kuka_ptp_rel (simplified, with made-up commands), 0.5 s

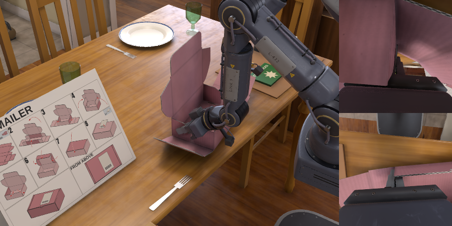R joints -29 62 -14 92 -4 46 21, 434 -33 31, -19 -2 -98, -8 100 0, 3. L joints -10 57 -20 125 2 -51 -4, 513 207 42, 78 1 -63, -2 100 0, 2. Torso joints 513. Base. Camera -95 1161 941, 45 -66 -59, -82 -57 0

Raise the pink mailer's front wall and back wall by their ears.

R: PTP_REL {A1 -0.02, A2 -0.07, A3 0.00, A4 0.05, A5 -0.01, A6 0.02, A7 0.01}
R: GRIP(0.3)
L: PTP_REL {A1 -0.85, A2 2.68, A3 0.54, A4 0.67, A5 4.20, A6 -6.38, A7 0.33}
L: GRIP(0.2)
